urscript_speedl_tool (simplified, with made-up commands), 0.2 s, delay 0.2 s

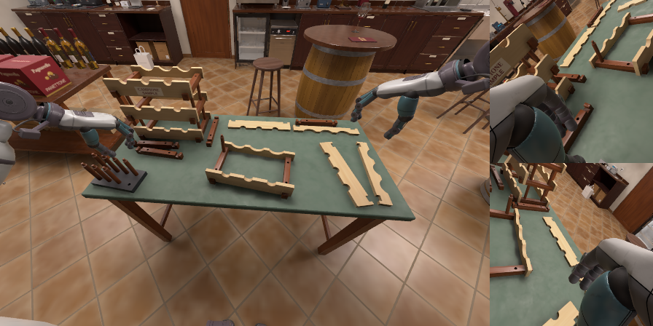R 400 318 426, -1 100 1, -57 -1 82, 84, tips 21 5 153, 30 110 155, 6 110 154. L -443 416 417, 1 100 1, -68 2 -73, 39, tips 21 -28 153, 30 -87 154, 5 -88 154. Base. Head 5 50. Camera 593, 0 77 64, 100 0 0

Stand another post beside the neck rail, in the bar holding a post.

right: speedl(in_tool([0.000, 0.000, 0.000, 0.00, 0.00, 0.00]), a=5)
right: rq_move(73)
right: set_thumb([0.000, 0.000, 0.000])
right: set_index([0.000, 0.000, 0.000])
right: set_middle([0.000, 0.000, 0.000])
left: speedl(in_tool([-0.004, 0.004, 0.028, 0.00, -0.01, 0.00]), a=5)
left: rq_move(171)
left: set_thumb([0.000, 0.000, 0.000])
left: set_index([0.000, 0.000, 0.000])
left: set_middle([0.000, 0.000, 0.000])
set_base([0.000, 0.000, 0.00])
set_head([0.00, 0.00])
